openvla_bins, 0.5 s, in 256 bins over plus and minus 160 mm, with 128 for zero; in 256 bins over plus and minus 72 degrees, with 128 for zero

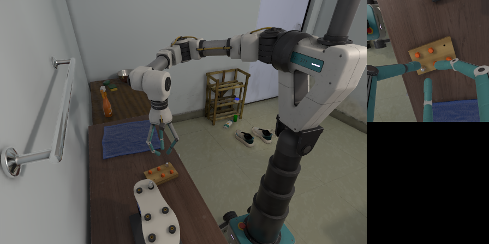R -82 116 834, 1 85 53, -94 -18 30, 28, tips 0 -21 199, 18 10 199, -17 10 199. Base. Camera 701, 0 -84 -54

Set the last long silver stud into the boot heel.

131 161 174 127 125 126 41 128 128 128 128 128 128 128 128 128 128 128 128
